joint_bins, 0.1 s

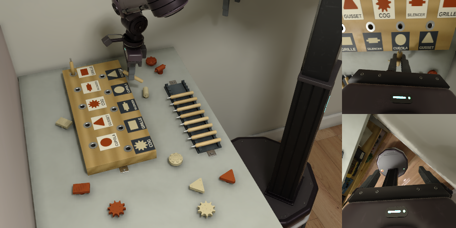R joints -27 11 -21 132 -1 -102 25, 278 -131 989, 0 0 -100, 0 -100 0, 110. L joints 61 55 -95 88 -58 -22 160, 456 318 895, 9 8 -99, 66 -75 0, 11. Torso joints 911. Base. Camera -206 1250 1788, 34 -64 -69, -88 -48 0

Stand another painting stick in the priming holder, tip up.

128 128 128 128 128 128 128 255 131 127 122 127 137 117 123 1 128 128 128 128
